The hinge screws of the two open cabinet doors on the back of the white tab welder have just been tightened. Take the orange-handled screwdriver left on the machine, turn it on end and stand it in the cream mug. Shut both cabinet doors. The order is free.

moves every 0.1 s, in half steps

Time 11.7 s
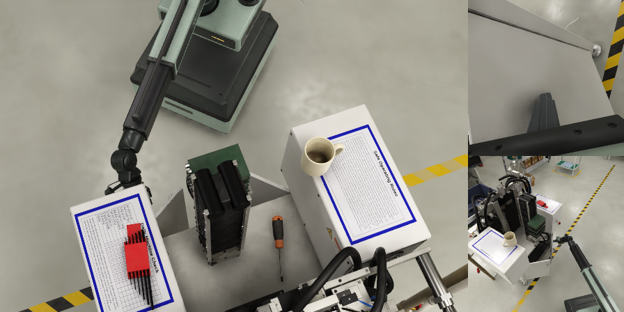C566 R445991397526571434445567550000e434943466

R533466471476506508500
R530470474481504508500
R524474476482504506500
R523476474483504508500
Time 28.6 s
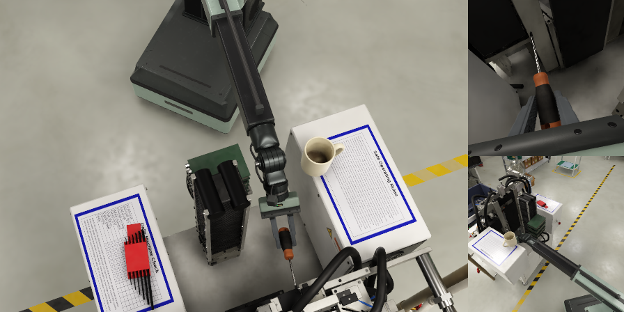C566 R552919367521566428402515485033e530876439

R500446500e499456506
R500448500e500456503
R500450500e501456502
R500448500e500456503
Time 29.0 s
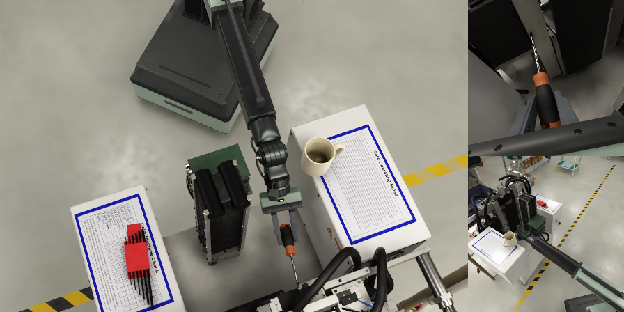C566 R552909367521566428402515485033e530866440

R500448500e500456503
R498448501e500456503
R498450501e500456503
R500448500e501456502
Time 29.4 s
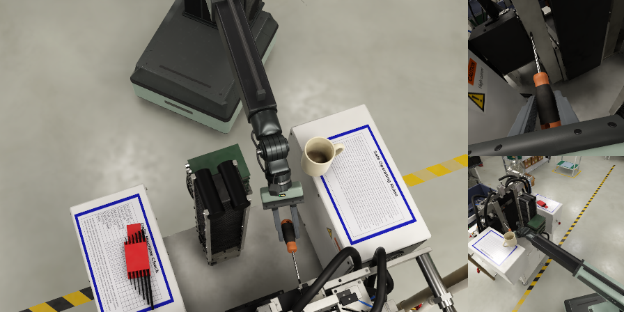C566 R552900367521566428402515485033e530856440

R500448500e501456502
R500448500e500456503
R500450500e501456502
R500450500e501456502
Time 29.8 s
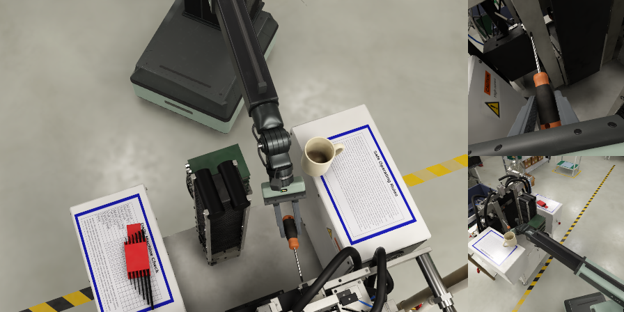C566 R552889367521566428402515485033e530846440

R500448500e500456503
R500448500e500456503
R500448500e500456503
R500446500e500456503
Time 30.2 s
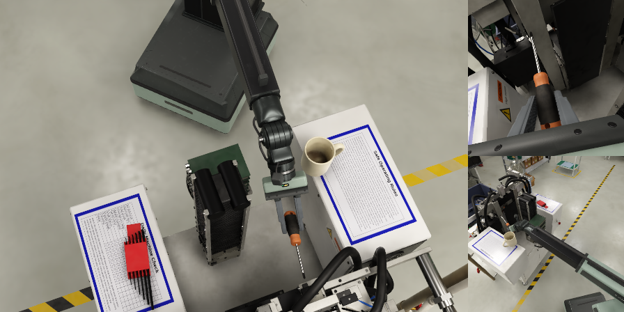C566 R552879367521566428402515485033e530836440

R500448500e500456503
R498448501e500456503
R498450501e500456503
R500450500e501456502
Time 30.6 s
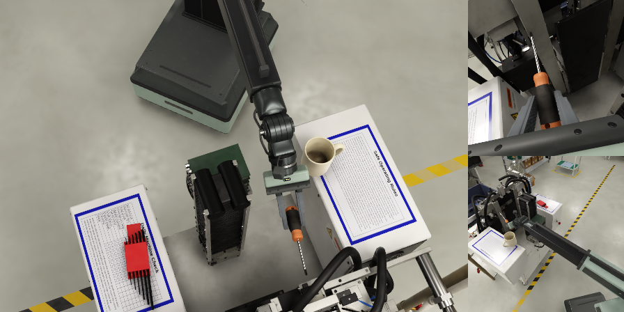C566 R552869367521566428402515485033e530826440

R500448500e501456502
R501450502e501456502
R501450502e501456502
R500448500e501456502
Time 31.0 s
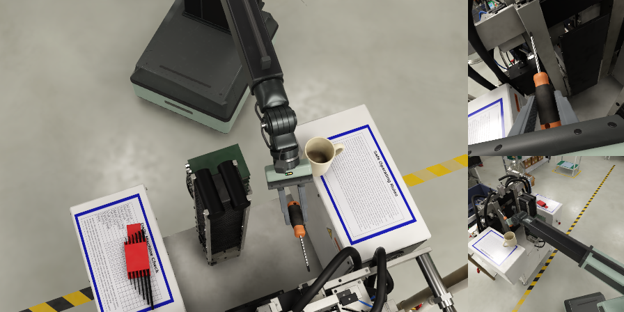C566 R552859367521566428402515485033e530816440

R500450500e501456502
R500448500e500456503
R500448500e500456503
R500448500e500456503
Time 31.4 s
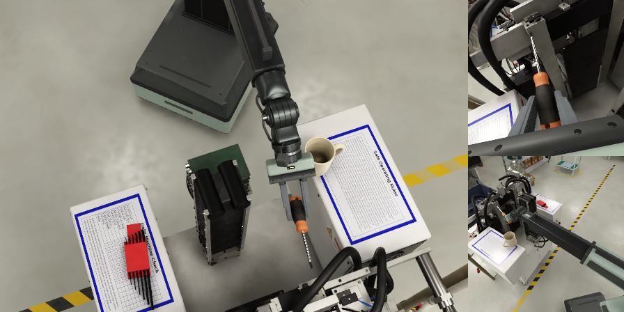C566 R552849367521566428402515485033e530806440

R500452500e500456500
R500456500e500456497
R498464501e502460496
R498474501e502472499
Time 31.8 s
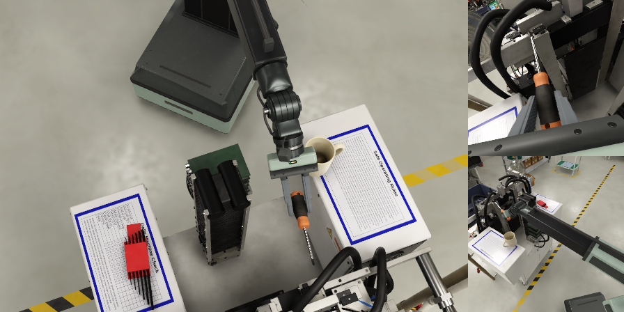C566 R552841367521567429402514485033e530796439

R500482500e500482500
R500490500e502490499
hold
R500498500
hold
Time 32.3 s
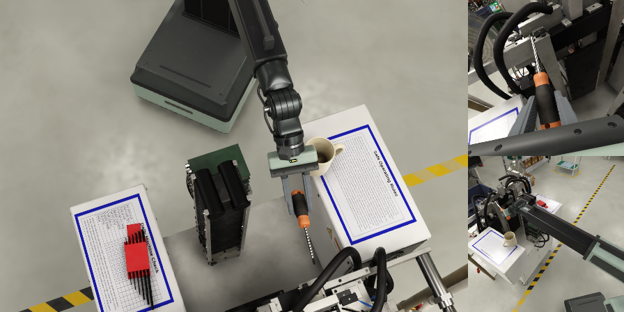C566 R552839367521567429402514485033e530794439

hold
R505494509500508490500
R512486519500518477500
R517478532499528463500
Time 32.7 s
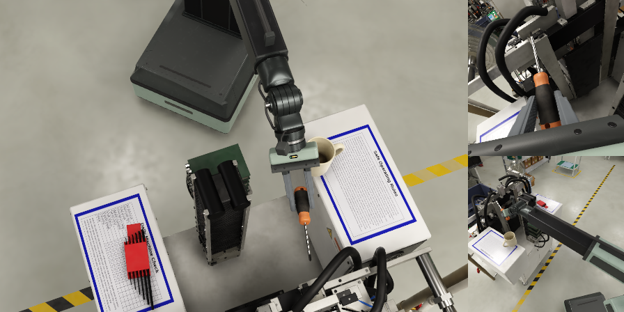C566 R553838370522565427404526495033e531794442

R523472543499536450500
R527468548499538443500
R527466550499536440500
R524466550502536438500
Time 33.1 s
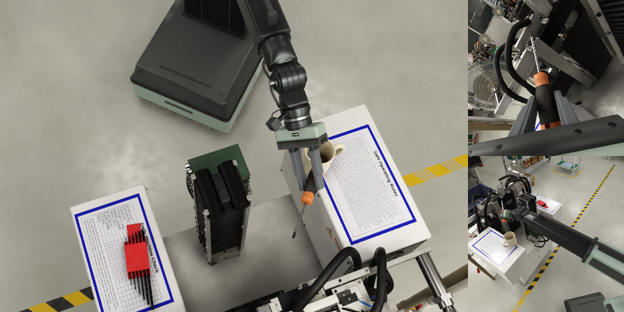C566 R559831381526555420426564520033e533794456

R523464553502534435500
R525464554502532435500
R522464554504530434500
R520464555506528432500
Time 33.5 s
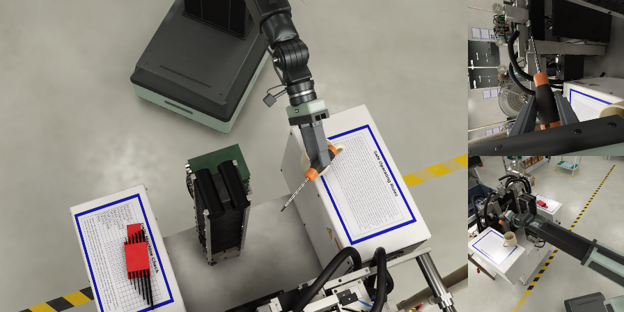C566 R563824392530544415472589536033e534794471

R520462558506524432500
R520462558507522431500
R517462558509520430500
R515462559509518430500
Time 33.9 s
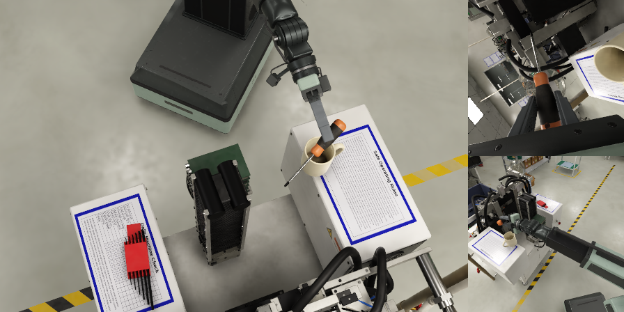C566 R567816405535532412526587542033e534794485

R517462560510516429500
R517464560513514429500
R515468559514514431500
R516474553517512434500
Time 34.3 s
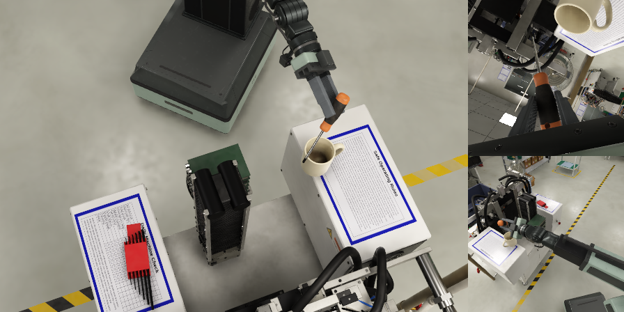C566 R571809418539522411570557544033e533794499

R516484546520510438500
R512502526520508457500
R511514507517504476500
R507512499511502489500
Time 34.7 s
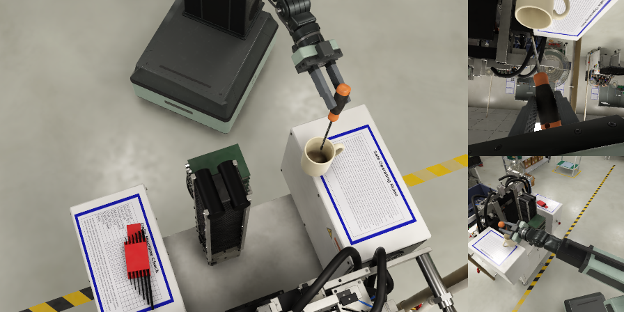C566 R573809423541523411584530546033e534794505

hold
hold
hold
R504514495505500504500
R506530488511500507500
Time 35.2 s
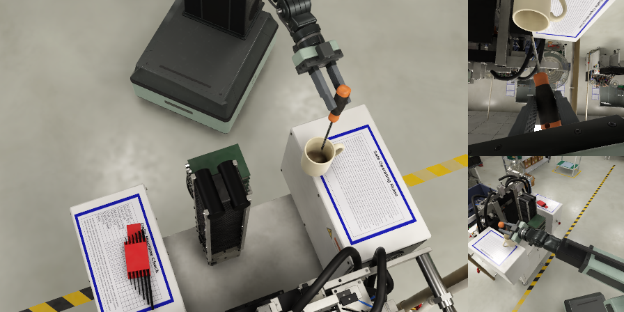C566 R573811422540525412584527546033e535794504

R512544480515498513500
R516554478519496521500
R517560479520496525500
R514558479520496525500
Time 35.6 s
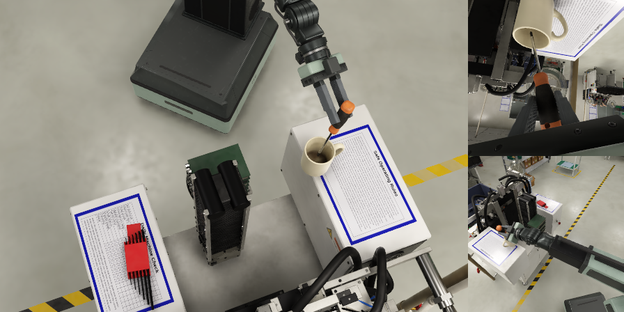C566 R577822418538541417579533552033e540794496

R510552480519496521500
R505544484516496518500
R503534488514496515500
R503528490511498511500
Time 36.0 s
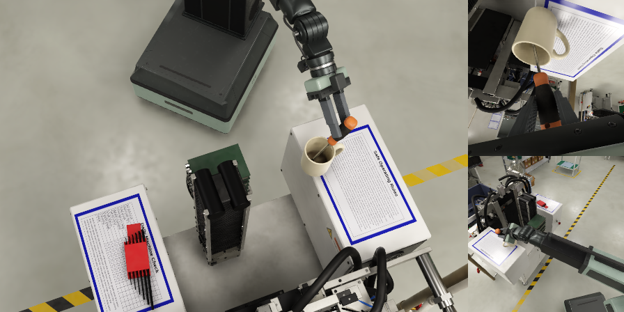C566 R578831414534555424572537559033e544794488

R500526490511498511500
R498526491511498511500
R498524491510498510500
R498518494509498508500
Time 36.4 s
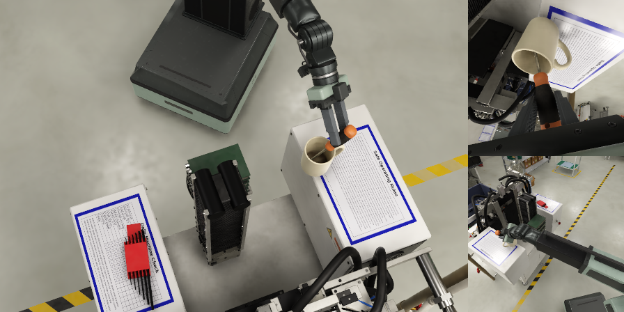C566 R578837412530564429569537563033e546794482

R498510497
hold
hold
hold
R500500500500500500540
